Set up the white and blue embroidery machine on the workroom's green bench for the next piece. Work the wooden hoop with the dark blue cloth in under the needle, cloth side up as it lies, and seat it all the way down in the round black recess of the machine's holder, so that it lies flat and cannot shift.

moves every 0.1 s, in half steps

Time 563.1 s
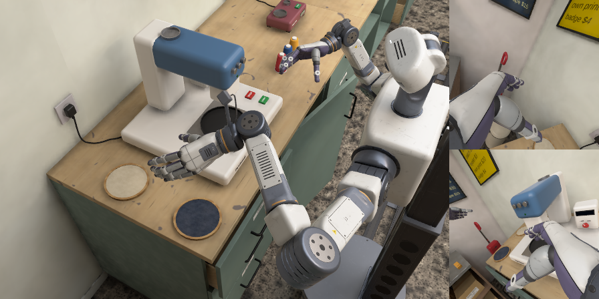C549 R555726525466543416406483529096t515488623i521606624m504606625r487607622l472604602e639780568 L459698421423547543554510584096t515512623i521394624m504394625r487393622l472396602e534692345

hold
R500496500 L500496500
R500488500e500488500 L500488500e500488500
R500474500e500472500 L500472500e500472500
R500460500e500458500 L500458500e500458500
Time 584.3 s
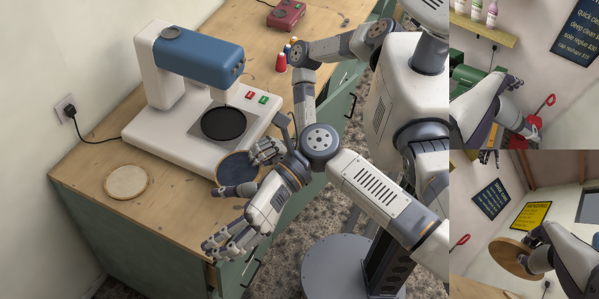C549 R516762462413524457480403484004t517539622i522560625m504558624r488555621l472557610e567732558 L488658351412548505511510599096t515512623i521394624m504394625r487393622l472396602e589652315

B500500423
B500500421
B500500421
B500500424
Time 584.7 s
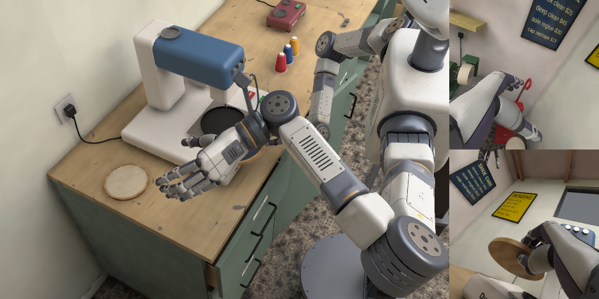C549 R522762486406525478477403489004t517539622i522560625m504558624r488555621l472557610e593732568 L469658384415548524533510594096t515512623i521394624m504394625r487393622l472396602e560652327

B500500429
B500500437
B500500448
B500500460
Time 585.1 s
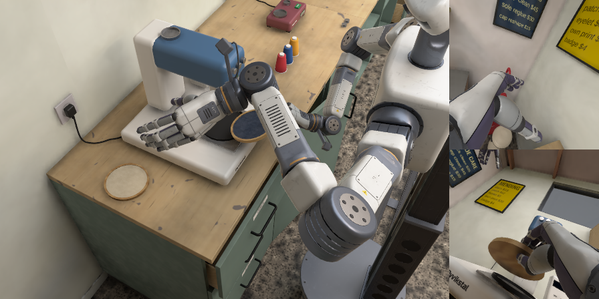C549 R531762505403524495476403494004t517539622i522560625m504558624r488555621l472557610e615732572 L460658414421548539549510586096t515512623i521394624m504394625r487393622l472396602e539652341

B500500472
Rt496528486i498475488 B500500487
hold
hold
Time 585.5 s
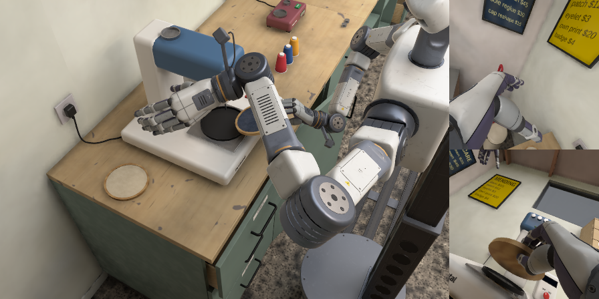C549 R534762510403524500476403495004t516539622i521559625m504558624r488555621l472557610e622732573 L459658422423548543554510584096t515512623i521394624m504394625r487393622l472396602e534652345

hold
hold
hold
R494506503
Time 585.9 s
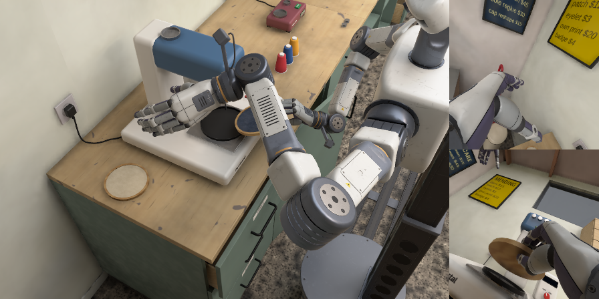C549 R533762509403524500476403495004t516539622i521559625m504558624r488555621l472557610e621732573 L459658422423547543554510584096t515512623i521394624m504394625r487393622l472396602e534652345

R486512504500502500500
R471524506500504500500
R460530509499504497500
R450530515
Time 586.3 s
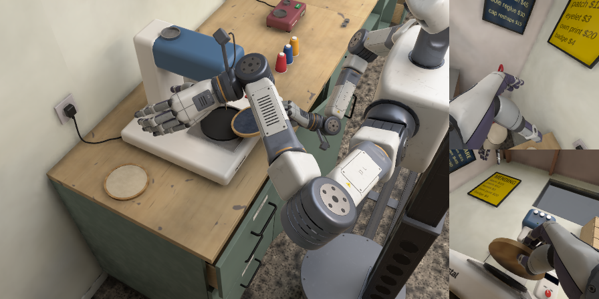C549 R529766510403525502475403495004t516539622i521559625m504558624r488555621l472557610e619734570 L459658422423547543554510584096t515512623i521394624m504394625r487393622l472396602e534652345

R445524519
R447518520
R451514518e468500488
R459516516
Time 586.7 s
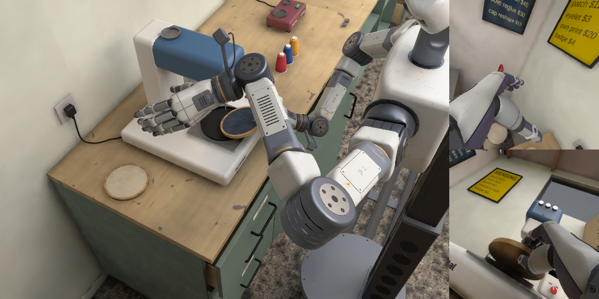C549 R520769514403525502474403496004t516539622i521559625m504558624r488555621l472557610e614735568 L459658422423547543554510584096t515512623i521394624m504394625r487393622l472396602e534652345

R466518511
R482524508500502500500
R492524502
R499524502
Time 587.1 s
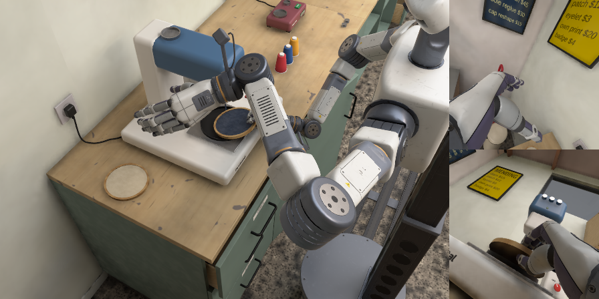C549 R514774516403525503475403496005t516538623i520559625m504558624r488555621l472557610e611736565 L459658422423547543554510584096t515512623i521394624m504394625r487393622l472396602e534652345

R500520500t497522490i499482492m501494498r501495498
Rt499508497i500494498m500498499r500498499
R501502498t500499500i501502500m500501500r500501500l500501500
R500496500t501498499i501504500m500504500r500504500l500504500
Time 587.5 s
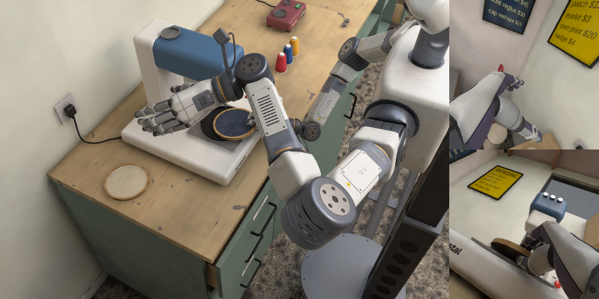C549 R514776516403525503475403496007t515536623i520558625m504558624r488556621l472557610e610738564 L459658422423547543554510584096t515512623i521394624m504394625r487393622l472396602e534652345

R500494500t500497499i500505500m500505500r500505500l500505500
R508496498
R517496494m500501500l500502500
R529500489
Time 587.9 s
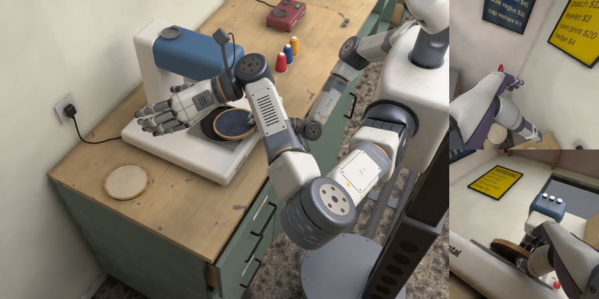C549 R515775516403525503474403496015t516533622i520564625m504563624r488560621l472562610e611737565 L459658422423547544554510584096t515512623i521394624m504394625r487393622l472396602e534652345

R536500486
R532498488498504492500
R521494491497508482500t500499500r500501500l500501500e517492514
R507490495493514473500t500498501m500501501r500503501l500506500e513488514
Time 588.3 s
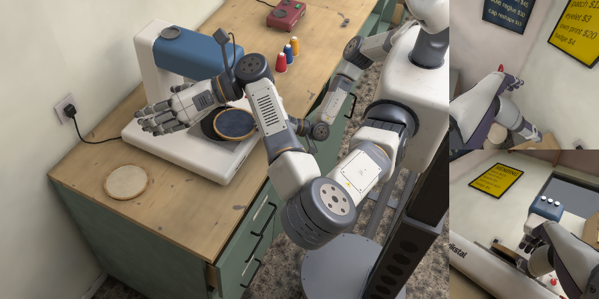C549 R522775513405530505470405498015t515533622i520564625m504562624r488561621l472562610e615738566 L459658422423547544554510584096t515512623i521394624m504394625r487393622l472396602e534652345

R499488497493516468500t500497502m500502501r500504501l500505500
R495488497493518468500i501501500m500502501
R495490497493516468500t500498501
R497492498495512476500
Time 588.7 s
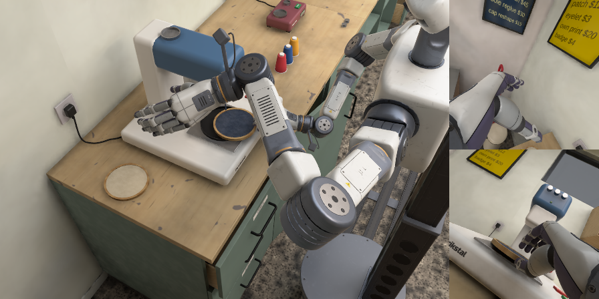C549 R521774513413547512453412505019t515530624i521564625m504564625r488565621l472567610e617736568 L459658422423547544554510584096t515512623i521394624m504394625r487393622l472396602e534652345

R498494499496506484500
hold
R500498500499502497500
R500500500
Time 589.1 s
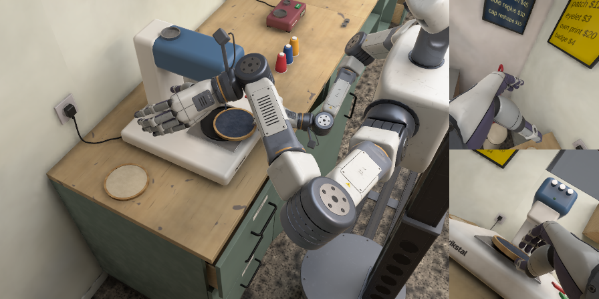C549 R521773513418556514445417509020t515529624i521565625m504564625r488565622l472567610e617736568 L459658422423547544554510584096t515512623i521394624m504394625r487393622l472396602e534652345

hold
hold
R492500502
R485500505
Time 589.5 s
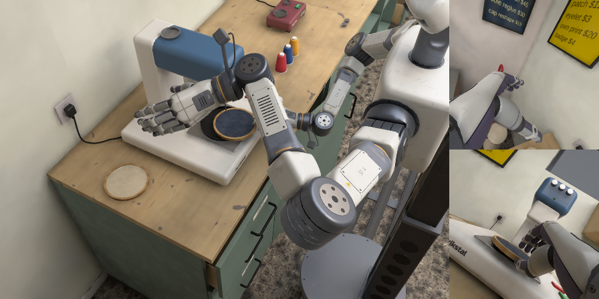C549 R521773513419556515445417510020t515529624i521565625m504564625r488565622l472567610e617736568 L459658422423547544554510584096t515512623i521394624m504394625r487393622l472396602e534652345

R476498509
R471498511
R468498512e479492500
R468500512
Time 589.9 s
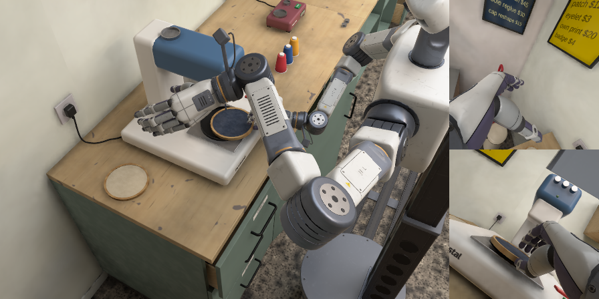C549 R516773515418556515445417510020t515529624i521565625m504564625r488565622l472567610e614735568 L459658422423547543554510584096t515512623i521394624m504394625r487393622l472396602e534652345

R472498509
R474500508
R477498508
R482498508
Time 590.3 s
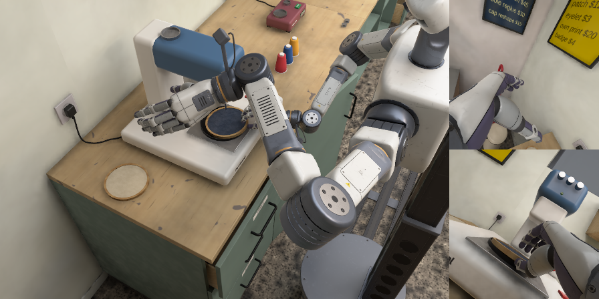C549 R511773516418556515445417510021t516528624i521565625m504564625r488565622l472567610e611734567 L459658422423547543554510584096t515512623i521394624m504394625r487393622l472396602e534652345

R482498508
R478498510t499502500
R474500513t499504500
R471502514
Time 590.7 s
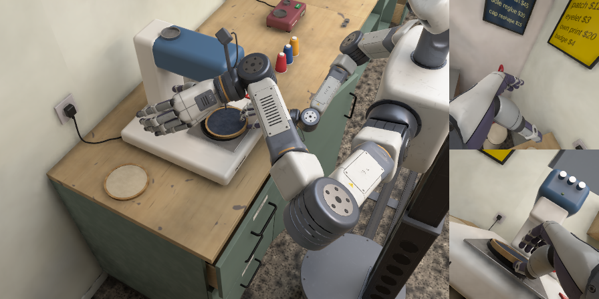C549 R510772516419557514444418510027t516523625i521565625m504564625r488565622l472567610e611734567 L460657421423547544554510584096t515512623i521394624m504394625r487393622l472396602e534652345

R477500512t498509499
R480494511t497511498e490492501
R481486505501506498500t497514498e487492502
R480478498500510493500t497516497
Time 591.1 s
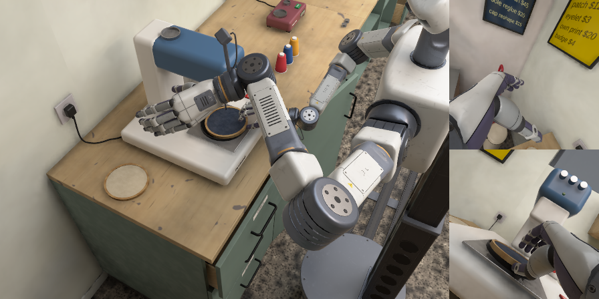C549 R509771516420558514443419511031t516518626i521565625m504564625r488565622l472567610e610733568 L460657422423547544554510584096t515512623i521394624m504394625r487393622l472396602e534652345

R475478491496514486500t497520496
R471484481494516478500
R477492475494518474500t501499500
R480492475493516475500t501493502
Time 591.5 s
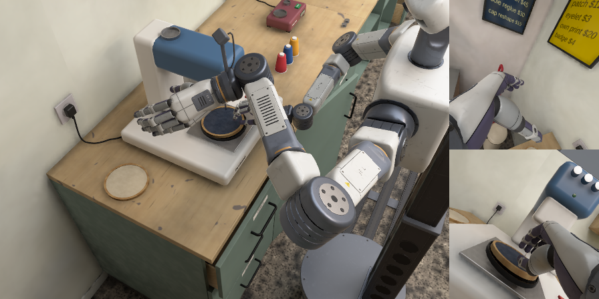C549 R504768514430569520434427520013t514537622i521565625m504564625r488565622l472567610e604733564 L459658422423547543554510584096t515512623i521394624m504394625r487393622l472396602e534652345

R485494482495512481500
R488496489496508486500t501495501
R493498496
hold
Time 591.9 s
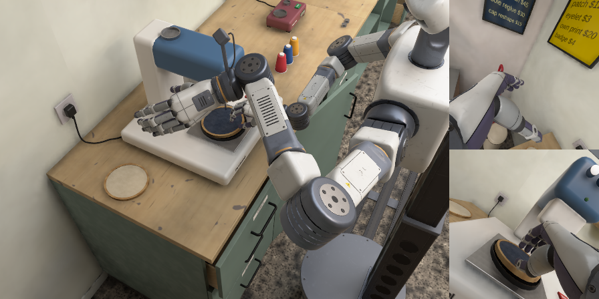C549 R502767511438576522429435526020t515529624i521565625m504564625r488565622l472567610e599734561 L459658422423547543554510584096t515512623i521394624m504394625r487393622l472396602e534652345

hold
hold
Rt504502500i500504501m500502501
Rt527513498i501524501m500513504r499506501l500501500
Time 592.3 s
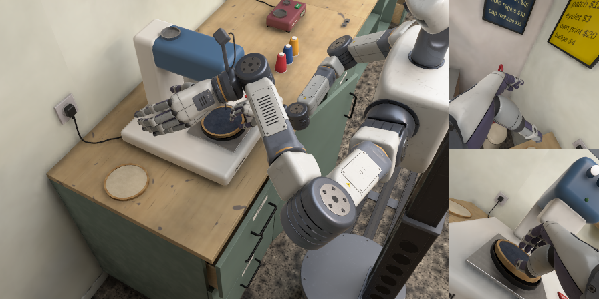C549 R502767512438576522429434526021t515529624i521565625m504564625r488565622l472567610e599734561 L459658422423547544554510584096t515512623i521394624m504394625r487393622l472396602e534652345

Rt546532485i503552492m500546503r498527503l497511500
Rt546549469i504562480m500566492r496555494l492528495
Rt521556457i504552472m501568476r496565481l489545483
Rt494547463i502527481m501541478r497552473l491538482
